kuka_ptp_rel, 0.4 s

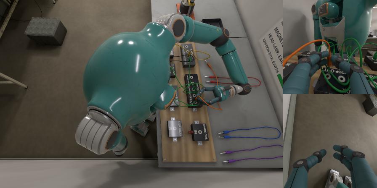R joints 21 0 125 23 90 41 20, -128 -315 360, -67 7 -74, -38 82 43, 17, tips 0 -18 145, 12 16 146, -12 16 146. L joints 56 55 -60 82 151 -100 -23, 307 149 887, -76 -65 -4, -65 76 -5, 5, tips 0 10 145, 12 -10 146, -12 -13 147. Torso joints 452. Base. Camera 193 -199 1580, -22 29 -93, 86 50 -5

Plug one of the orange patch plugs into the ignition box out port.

R: GRIP(16.7)
L: PTP_REL {A1 2.80, A2 -3.48, A3 0.26, A4 -8.03, A5 -0.26, A6 -4.31, A7 -0.26}
L: GRIP(0.0)
